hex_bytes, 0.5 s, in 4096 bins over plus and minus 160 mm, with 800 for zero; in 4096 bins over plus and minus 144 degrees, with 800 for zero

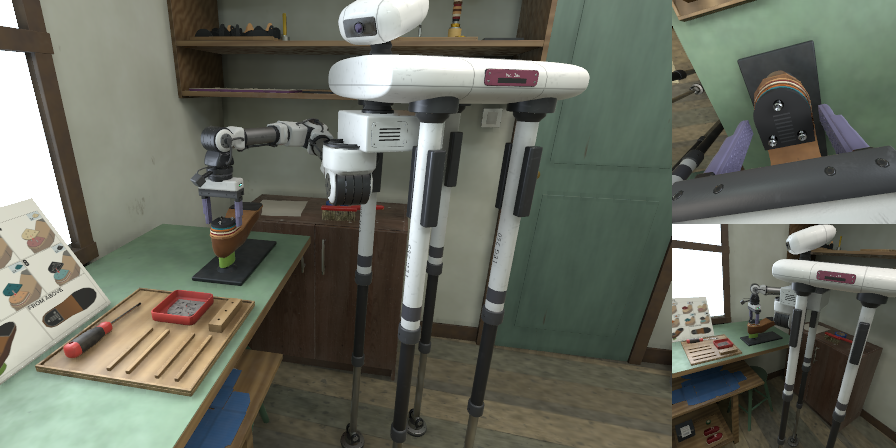R -309 360 989, -1 100 -1, -98 -1 18, 79. Base. Camera 521, 1 35 94, 100 -2 0

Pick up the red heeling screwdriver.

C508BD6FA80080080047D800800800
